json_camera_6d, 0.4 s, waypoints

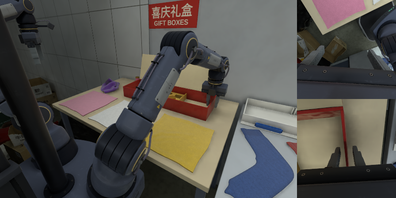R 338 27 792, 10 84 53, 82 23 -53, 30. L -525 -190 718, 3 90 43, 42 38 -82, 110. Base. Camera 433, -3 -90 -44
{"right": {"position": [0.338, 0.027, 0.792], "rotation": [0.566, -0.488, 0.665, 0.818, 0.231, -0.527], "gripper": 0.030}, "left": {"position": [-0.525, -0.190, 0.718], "rotation": [0.906, -0.208, 0.368, 0.422, 0.383, -0.822], "gripper": 0.110}, "base": [0.000, 0.000, 0.000]}

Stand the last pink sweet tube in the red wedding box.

{"right": {"position": [0.339, 0.003, 0.778], "rotation": [0.566, -0.490, 0.663, 0.818, 0.232, -0.526], "gripper": 0.030}, "left": {"position": [-0.525, -0.190, 0.718], "rotation": [0.906, -0.208, 0.368, 0.422, 0.383, -0.822], "gripper": 0.110}, "base": [0.000, 0.000, 0.000]}
